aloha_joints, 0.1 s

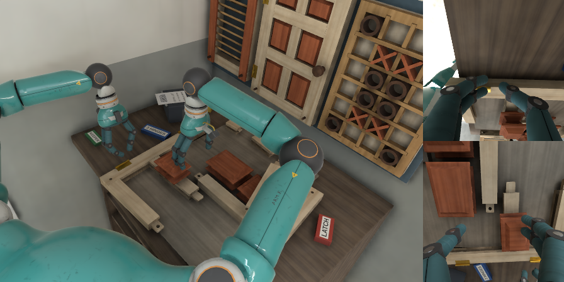R joints 126 52 -68 94 106 -102 -77, 501 -71 115, 0 0 -100, -86 51 0, 96, tips 0 -57 145, 12 56 147, -12 56 147. L joints 119 71 -77 93 -59 87 18, 511 160 62, -18 -29 -94, 85 -52 0, 18, tips 0 18 146, 12 -17 147, -12 -17 147. Torso joints 369. Base. Camera -155 -243 742, 75 14 -65, 24 -97 6
[2.072, 1.234, -1.338, 1.620, -1.030, 1.524, 0.313, 0.15, 0.000, 0.018, 0.146, 0.012, -0.017, 0.147, -0.012, -0.017, 0.147, 2.202, 0.911, -1.190, 1.633, 1.841, -1.779, -1.350, 0.76, 0.000, -0.057, 0.145, 0.012, 0.056, 0.147, -0.012, 0.056, 0.147, 0.369, 0.000, 0.000, 0.000]

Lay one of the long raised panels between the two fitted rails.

[2.071, 1.232, -1.339, 1.619, -1.031, 1.523, 0.313, 0.15, 0.000, 0.018, 0.145, 0.012, -0.018, 0.147, -0.012, -0.018, 0.147, 2.171, 1.009, -1.191, 1.619, 1.830, -1.797, -1.450, 0.77, 0.000, -0.057, 0.145, 0.012, 0.056, 0.147, -0.012, 0.056, 0.146, 0.369, 0.000, 0.000, 0.000]
